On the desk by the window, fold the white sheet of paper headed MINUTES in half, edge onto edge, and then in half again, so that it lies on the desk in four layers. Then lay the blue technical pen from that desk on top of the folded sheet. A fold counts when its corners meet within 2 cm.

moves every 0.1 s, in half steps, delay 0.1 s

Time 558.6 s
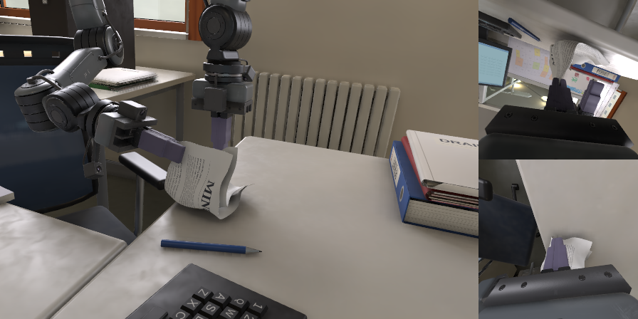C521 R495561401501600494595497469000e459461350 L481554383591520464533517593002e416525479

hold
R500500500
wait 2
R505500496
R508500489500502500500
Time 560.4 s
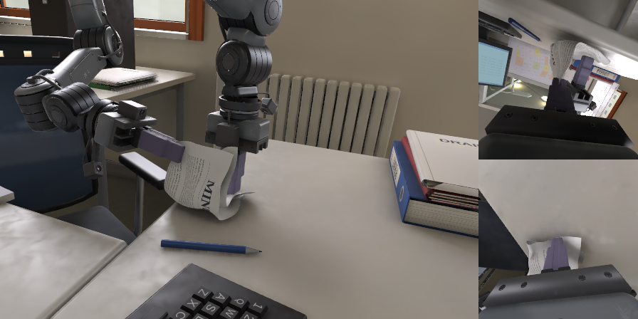C521 R501574391498600495589499454000e457468351 L481554383591520464533517593002e416525480

R499508502500502500500
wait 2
R500504500
R500502500
R500494500501498498500
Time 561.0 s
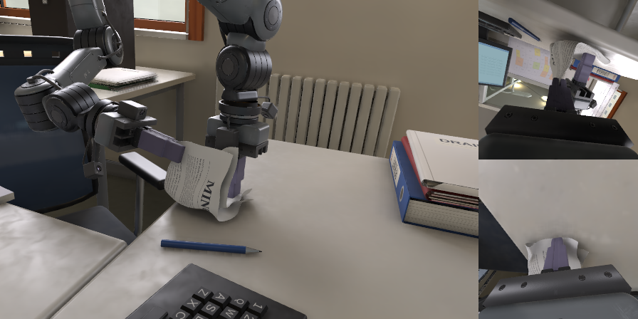C521 R501575391498600495588500453000e456469352 L481554383591520464533517593002e416525480

R501484503
R503472504503498499500
R503464506503496499500
R505458512502494501500
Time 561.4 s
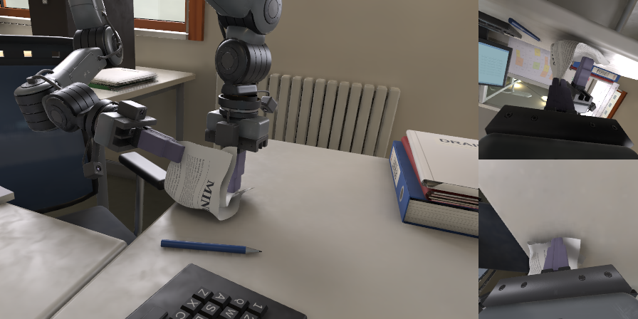C521 R501572392499600496589499454000e457467349 L481554383591520464533517593002e416525480

R507460520502496501500
R512466529503496499500
R513472534503494499500
R512482536503494499500
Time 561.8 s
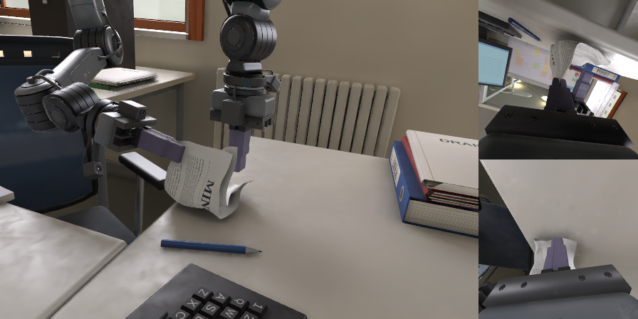C521 R503563396499600498591500457000e458462350 L481554383591520464533517593002e416525480

R512490536503496499500
R512494529503498499500
R508498523
R505500512500498500500
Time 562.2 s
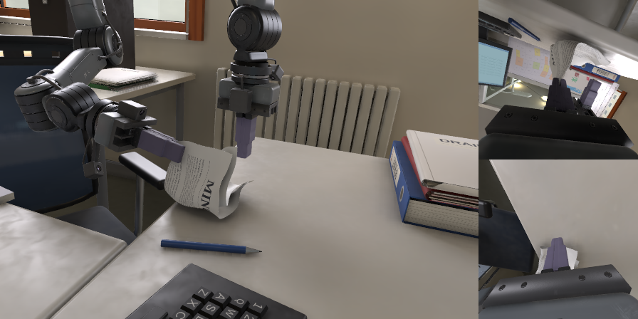C521 R506560404500600500592500460000e458461357 L481554383591520464533517593002e416525480

hold
hold
hold
L500500500501498498500
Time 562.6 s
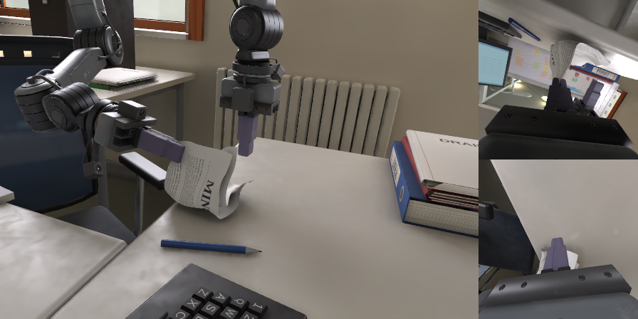C521 R507560405500600500592500461000e458461359 L481554383591520464533517593002e416525480

R502500501501498498500 L499500502501496498500
R501500503 L498500504500494500500
R501500503501496498500 L498500504500492500500e476506485
R501500503501496498500 L499500506500490500500e468508480
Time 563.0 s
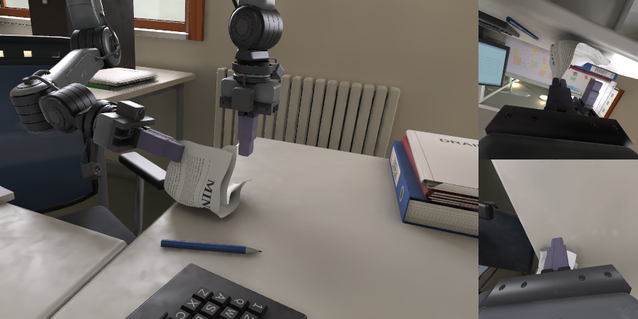C521 R507560405500600501593500462000e458461359 L481554384593520468530516594002e415526478

R500500500501496498500 L497502505500488500500e468506478
R501500503501494498500 L497502505500488500500
R503500504501494498500 L498498504500488500500e472504476
R503500504501496498500 L499500506502488501500
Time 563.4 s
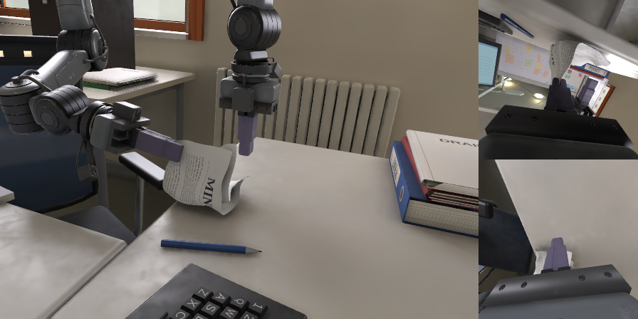C521 R507560406502600501594499466000e458461358 L480554385595520476521516596002e409527474

R501500503501496498500 L497502505502490501500e471502478
R501500503501496498500 L499500506500490500500
R501500503501496498500 L499500506500488500500e472500476
R501500503501494498500 L498500504500488500500
